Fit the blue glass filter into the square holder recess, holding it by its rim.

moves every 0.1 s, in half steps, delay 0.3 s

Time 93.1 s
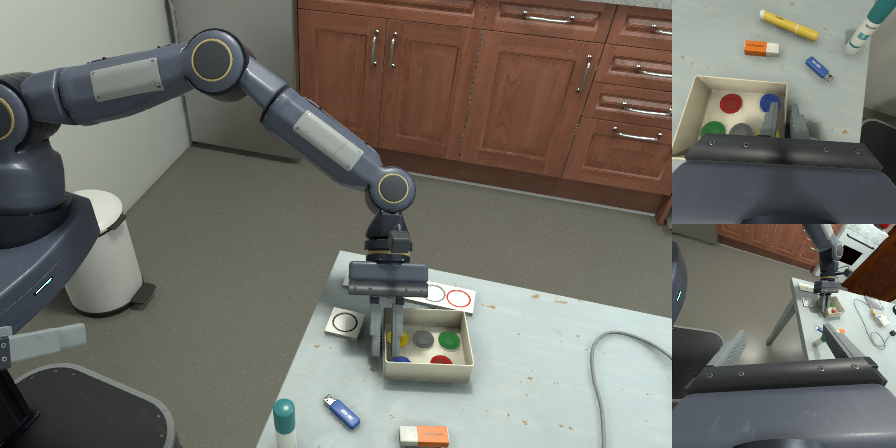C539 R428607339551553568585458469110e340526317 L518657373497573432400500504016e456581445

L496500508540500498500
L496502508540500498500
L496502508540500498500
L496502508540500498500
L498502507539500497500
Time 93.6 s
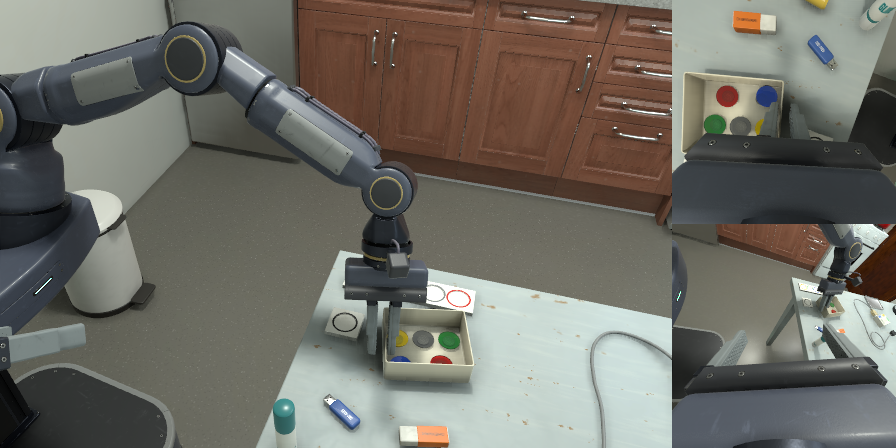C539 R428607339551553568585458469110e340526317 L517658375498592462400500504016e453574430

L497504505542500497500
L499504506539500497500
L498502504524500498500
hold
hold
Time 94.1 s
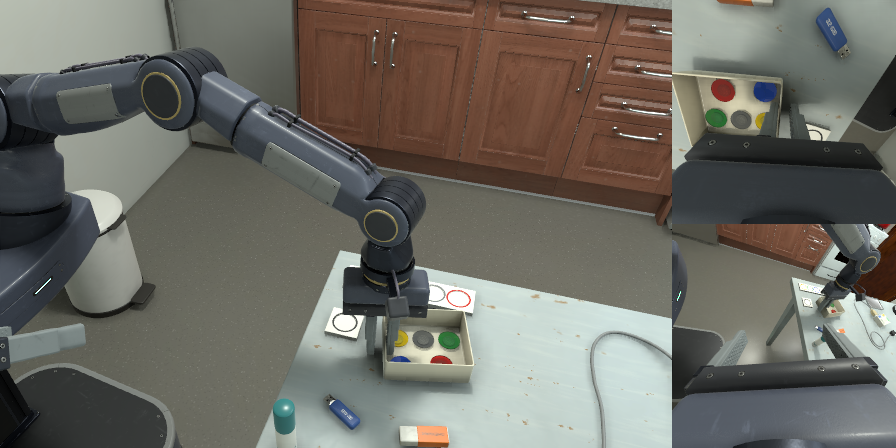C539 R428607339551553568585458469110e340526317 L517659376500600496400500504016e450580414

hold
L498504501
L498508501
L497506500
L497500497
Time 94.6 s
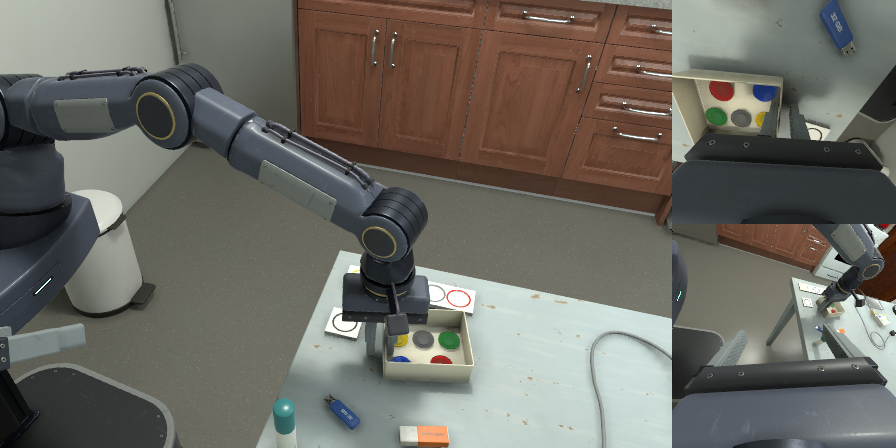C539 R428607339551553568585458469110e340526317 L517659376500600500400500504016e450581412

L499498496
L502498496
L504498499
L504498499
L504498499
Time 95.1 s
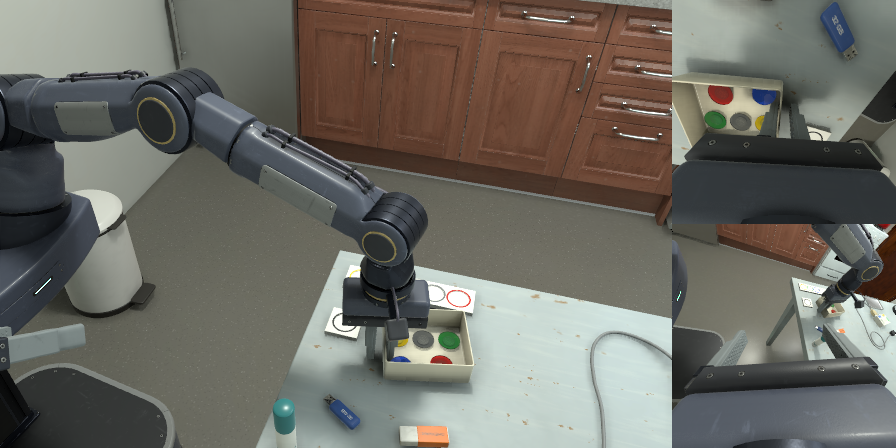C539 R428607339551553568585458469110e340526317 L517660375500600500400500504016e450583411

hold
L500498500
L498498501
hold
hold
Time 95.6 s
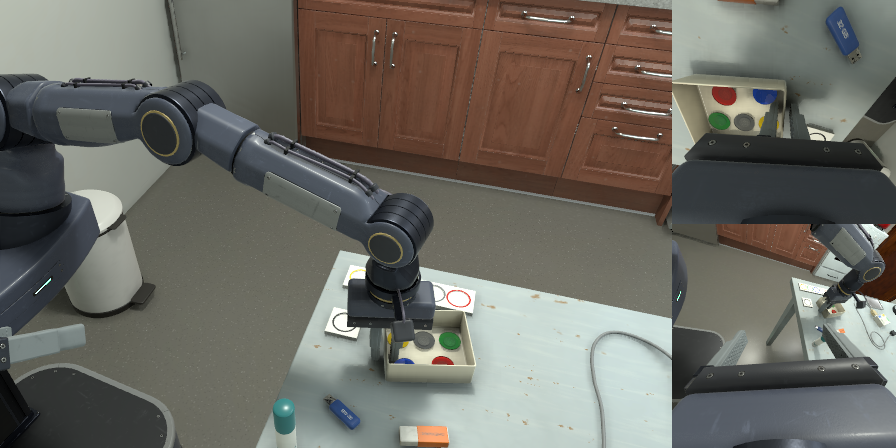C539 R428607339551553568585458469110e340526317 L519660375500600500400500504016e450586411

hold
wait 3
L493498501500498500500
L489500499500496500500
L489498496
L494500492
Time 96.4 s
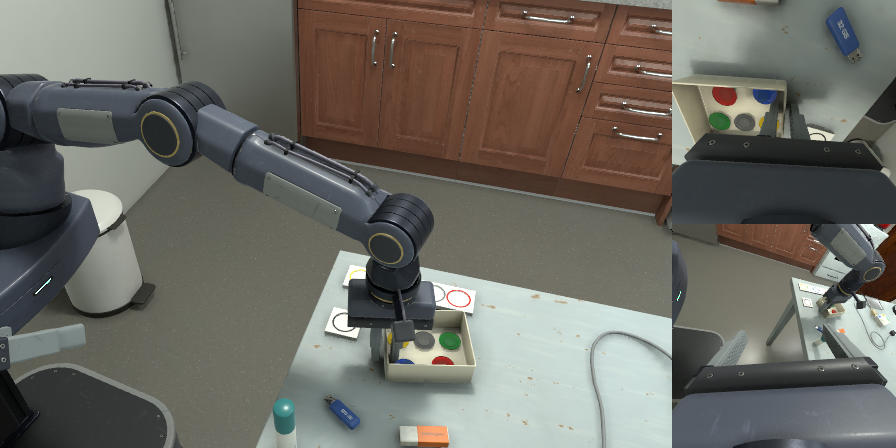C539 R428607339551553568585458469110e340526317 L519660375500600500400500504016e450586411

L499498493
L503500497
L507498502
L508498501
hold
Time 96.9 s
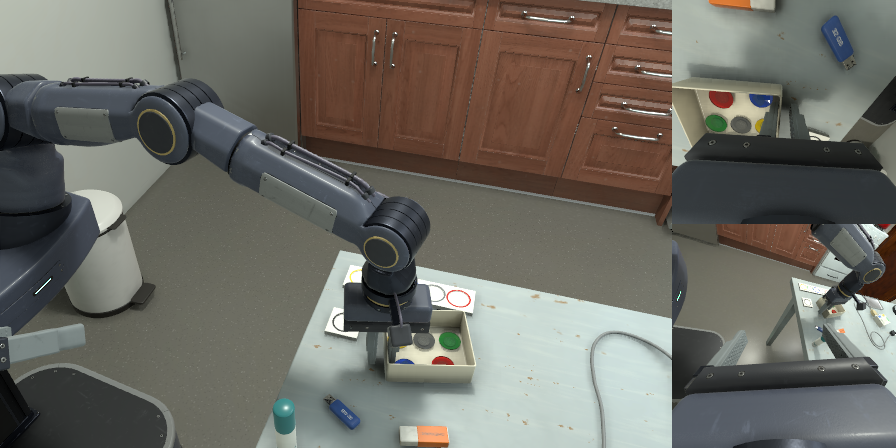C539 R428607339551553568585458469110e340526317 L518660373500600500400500502016e450587410

hold
L497498503
hold
hold
L497492503490500500500
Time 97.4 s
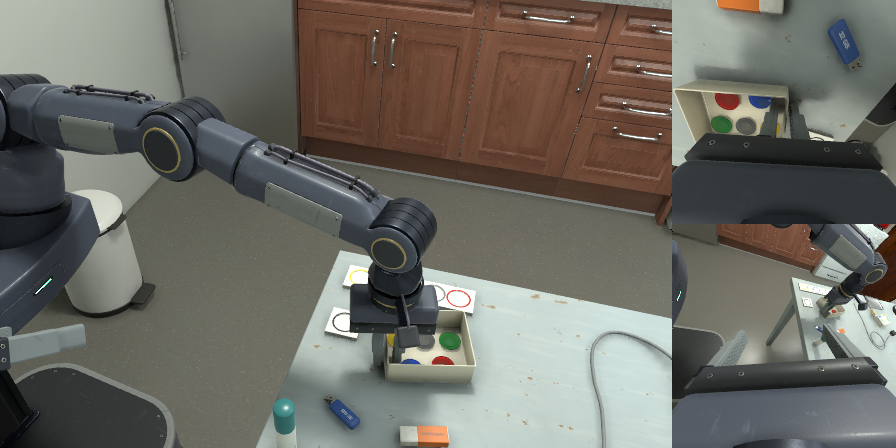C539 R428607339551553568585458469110e340526317 L519660373500600500400500502016e450591409

L493480501476500502500
L494464502464500501500
L496454501460500502521
L500454503460500502500
L504456502459500500500
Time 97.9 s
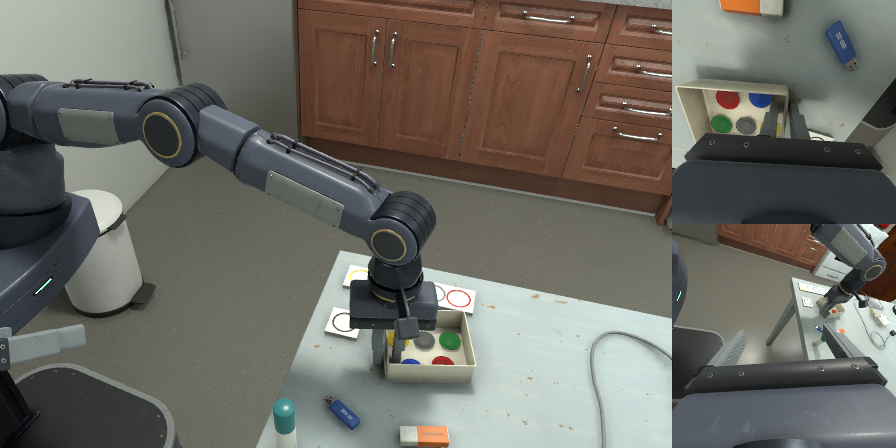C539 R428607339551553568585458469110e340526317 L519658373499599489400500502016e451580416

L513466500462500500500
L524476498460500502500
L533492496460500502500
L537504498460500502500
L527516496469500500500
